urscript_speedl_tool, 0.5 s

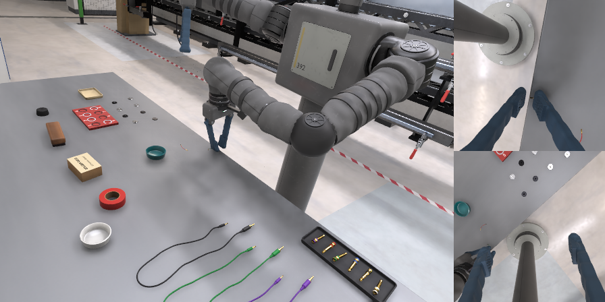R -109 240 1042, 0 100 0, -15 0 99, 124. L 43 509 863, 10 99 9, -74 14 -65, 13. Camera 524, 7 52 85, 99 -14 0

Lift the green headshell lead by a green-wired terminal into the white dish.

speedl(in_tool([0.000, 0.000, 0.000, 0.00, 0.00, 0.00]), a=5) # right
rq_move(0) # right
speedl(in_tool([0.001, -0.014, -0.008, 0.00, 0.00, -0.03]), a=5) # left
rq_move(229) # left
